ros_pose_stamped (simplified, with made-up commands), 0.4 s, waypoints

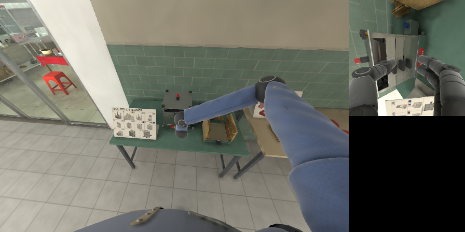R 778 4 233, 79 0 -61, -61 1 -79, 54, tips 0 -39 177, 15 37 178, -15 37 178. Base. Camera 139 4 974, 70 7 -72, 10 -100 0
pose: {position: {x: 0.7776, y: 0.0035, z: 0.2327}, orientation: {x: -0.631, y: 0.637, z: -0.310, w: 0.315}}
gripper: {position: 0.0539}
thumb: {thumb_x: 0.0000, thumb_y: -0.0389, thumb_z: 0.1768}
index: {index_x: 0.0152, index_y: 0.0375, index_z: 0.1779}
middle: {middle_x: -0.0152, middle_y: 0.0375, middle_z: 0.1780}
base: {forward: 0.0000, left: 0.0000, turn_left: 0.000}

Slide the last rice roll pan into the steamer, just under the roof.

pose: {position: {x: 0.7063, y: -0.1188, z: 0.1764}, orientation: {x: -0.674, y: 0.675, z: -0.208, w: 0.216}}
gripper: {position: 0.0543}
thumb: {thumb_x: 0.0000, thumb_y: -0.0391, thumb_z: 0.1768}
index: {index_x: 0.0152, index_y: 0.0381, index_z: 0.1779}
middle: {middle_x: -0.0152, middle_y: 0.0369, middle_z: 0.1780}
base: {forward: -0.0001, left: 0.0001, turn_left: 0.000}
